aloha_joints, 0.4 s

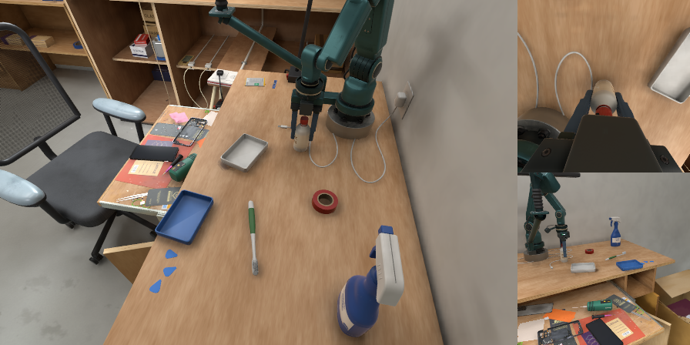R joints 35 11 133 0 37 -35, 140 -147 50, 0 0 -100, 0 -100 0, 41. Camera 762 -156 557, -66 -13 -74, -19 98 -1
[0.609, 0.191, 2.316, 0.000, 0.637, -0.609, 0.51]

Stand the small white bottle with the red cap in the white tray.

[0.609, 0.055, 2.205, 0.000, 0.884, -0.609, 0.38]
